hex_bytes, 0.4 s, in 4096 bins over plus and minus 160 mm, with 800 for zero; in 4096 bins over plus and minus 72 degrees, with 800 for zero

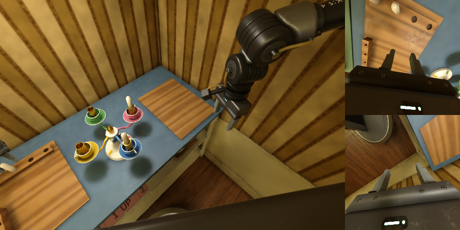R 174 448 319, 0 100 0, -39 0 92, 70. L -626 601 211, 1 100 1, 60 -1 80, 40. Base. Camera 1530, 0 80 60, 100 0 0

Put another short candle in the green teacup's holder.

8008008008008008005D7C12656885802804632A1F800800800
